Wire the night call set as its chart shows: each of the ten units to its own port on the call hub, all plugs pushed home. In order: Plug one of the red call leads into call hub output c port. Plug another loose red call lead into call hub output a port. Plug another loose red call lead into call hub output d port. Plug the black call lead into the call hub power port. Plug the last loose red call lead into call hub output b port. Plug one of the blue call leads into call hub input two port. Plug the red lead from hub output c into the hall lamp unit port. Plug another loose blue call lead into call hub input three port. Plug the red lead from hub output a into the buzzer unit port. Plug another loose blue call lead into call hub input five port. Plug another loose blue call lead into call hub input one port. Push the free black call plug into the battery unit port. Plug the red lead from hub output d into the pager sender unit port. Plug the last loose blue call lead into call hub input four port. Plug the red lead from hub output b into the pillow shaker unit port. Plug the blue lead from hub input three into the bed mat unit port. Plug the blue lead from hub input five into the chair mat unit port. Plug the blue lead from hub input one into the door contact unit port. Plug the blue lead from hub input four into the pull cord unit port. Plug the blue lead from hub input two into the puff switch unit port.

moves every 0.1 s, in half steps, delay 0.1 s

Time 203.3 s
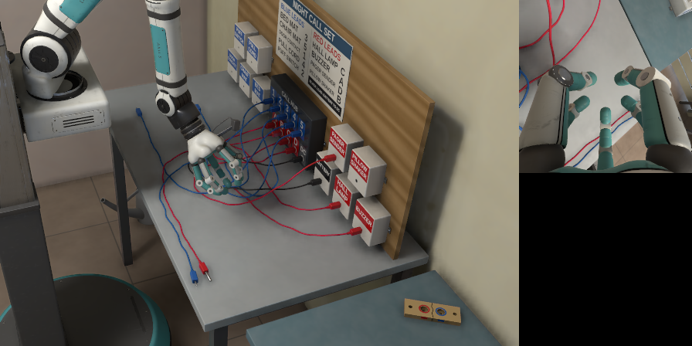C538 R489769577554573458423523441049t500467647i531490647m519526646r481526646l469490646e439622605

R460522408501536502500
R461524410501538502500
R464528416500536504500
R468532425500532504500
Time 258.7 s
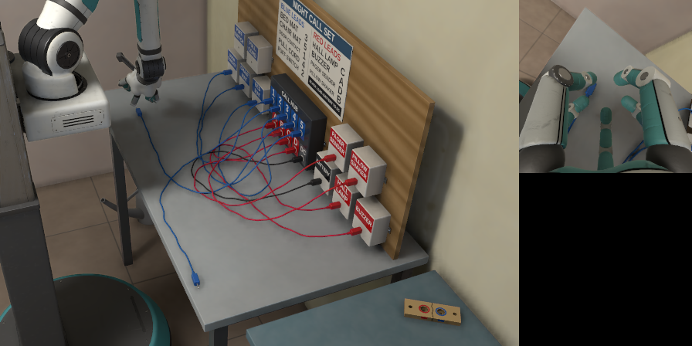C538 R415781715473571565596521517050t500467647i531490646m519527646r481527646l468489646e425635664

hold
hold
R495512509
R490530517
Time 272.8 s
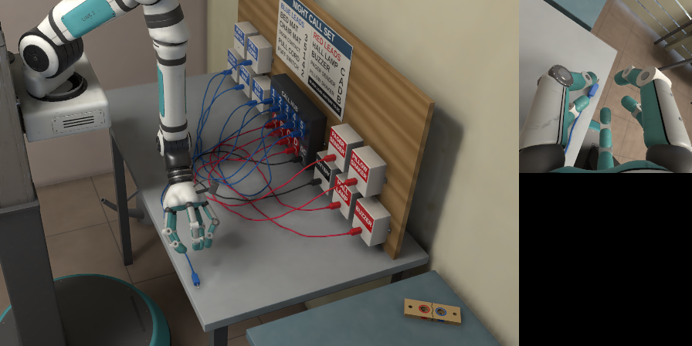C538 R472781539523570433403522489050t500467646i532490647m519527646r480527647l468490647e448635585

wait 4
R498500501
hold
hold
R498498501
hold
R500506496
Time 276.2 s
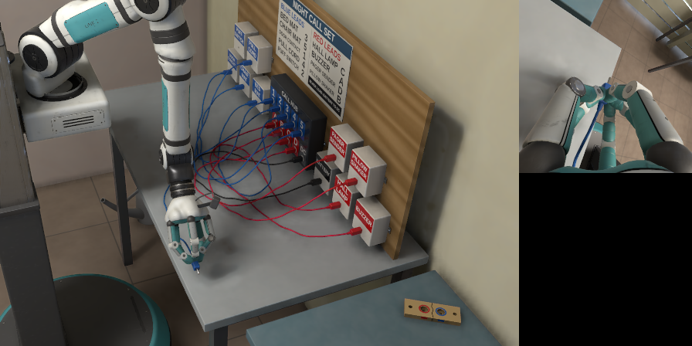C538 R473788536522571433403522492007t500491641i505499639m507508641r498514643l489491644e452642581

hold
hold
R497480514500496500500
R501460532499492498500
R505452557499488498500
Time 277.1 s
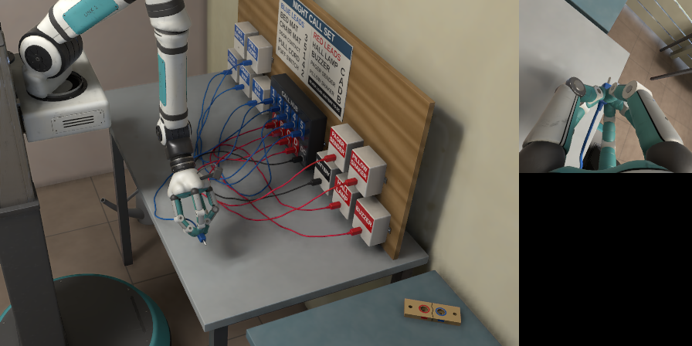C538 R476776555532570436405523478007t500491641i505499639m507508641r498514643l489491644e447630598

R519472599499478498500
R517476599499478498500
R517478599499478498500
R518480601501478497500
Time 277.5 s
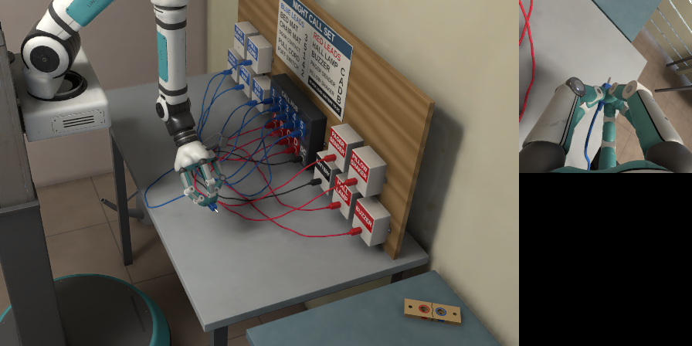C538 R481771577543569442410524463007t500491641i505499639m507508641r498514643l489491644e443626615

R516480602501478497500
R515482600499478498500
R515484600499478498500
R515484600501478497500
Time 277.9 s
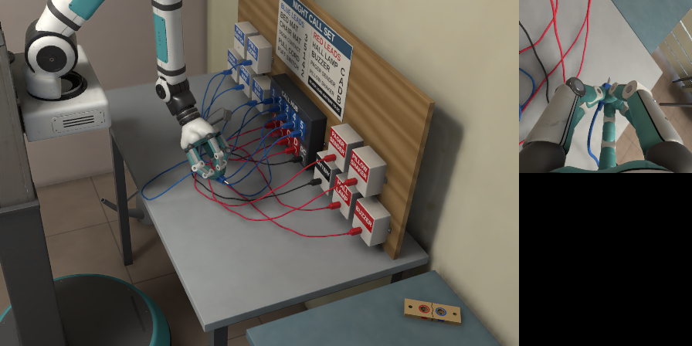C538 R485767599553568449418525448007t500491641i505499639m507508641r498514643l489491644e437623628

R513484601501478497500
R510484600499478498500
R510486600499478498500
R509486603501478497500
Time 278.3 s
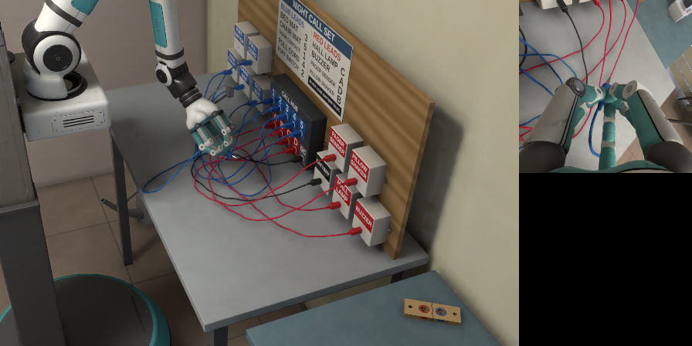C538 R488764622562567458428526436007t500491641i505499639m507508641r498514643l489491644e431622639

R507486602501478497500
R506486600501478497500
R504486601499478498500
R500488602499478498500
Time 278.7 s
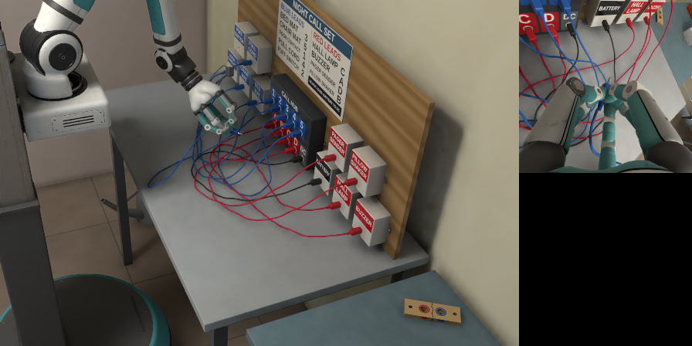C538 R491761645569565468440527425007t500491641i505499639m507508641r498514643l489491644e425622647

R498488601501478497500
R495488600501478497500
R493488601499478498500
R490488602499478498500
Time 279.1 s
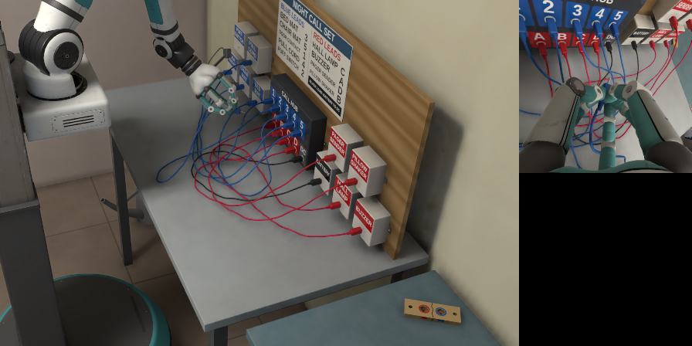C538 R490759668574564479453527416007t500491641i505499639m507508641r498514643l489491644e420624654

R487488601501478497500
R483488601501478497500
R480488600499478498500
R477490599499476498500
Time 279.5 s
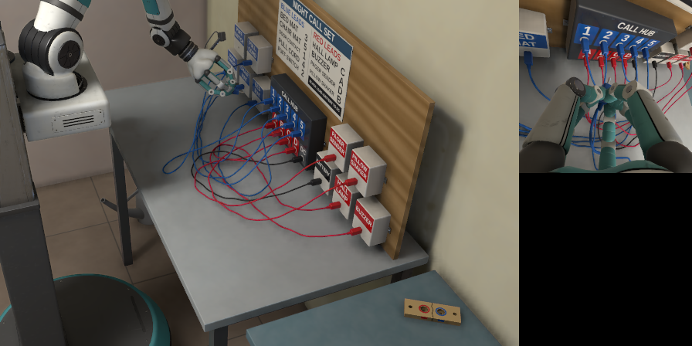C538 R488757691578562491468527409007t500491641i505499639m507508641r498514643l489491644e415626660

R477490599501476497500
R473492599501478497500
R470494598499478498500
R468494597499478498500
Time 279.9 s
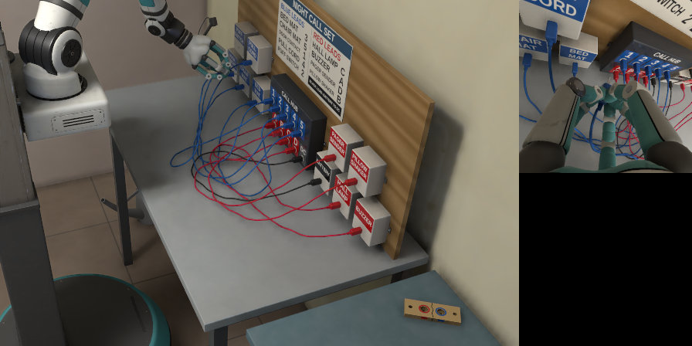C538 R482755713579561503483527405007t500491641i505499639m507508641r498514643l489491644e410629666

R467496595500478500500
R468496597502478499500
R469500596501478497500
R477508597499478498500
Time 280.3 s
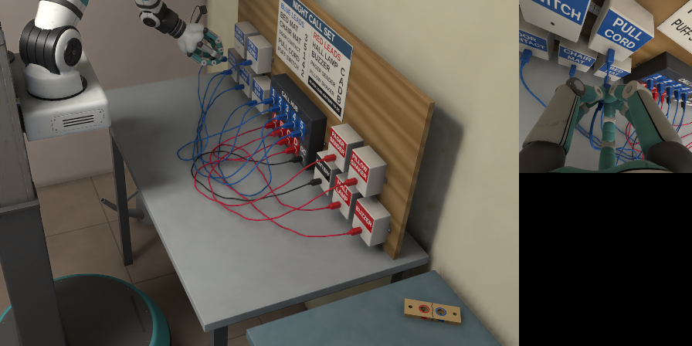C538 R476755735578560516499526404007t500491641i505499639m507508641r498514643l489491644e406633672

R489514592499478498500
R510518574501480497500
R527520554502486499500
R536516532502492499500
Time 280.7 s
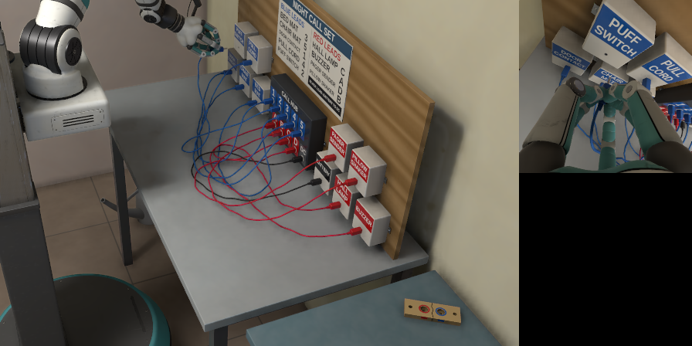C538 R475759754576559526514525404007t500491641i505499639m507508641r498514643l489491644e408642678

R534508518
R518500507
R506498499
hold
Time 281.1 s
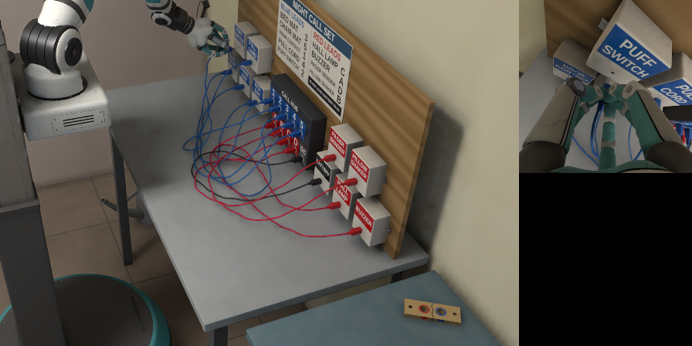C538 R481761758576559528516526405007t500491641i505499639m507508641r498514643l489491644e410645679

hold
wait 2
R498496496
R498496494
hold
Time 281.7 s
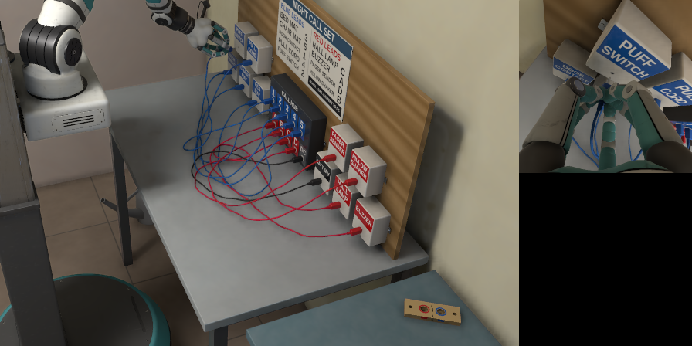C538 R481760758576559529516526405007t500491641i505499639m507508641r498514643l489491644e411644679

hold
hold
R504496500499500503500
R510494502
R512494502
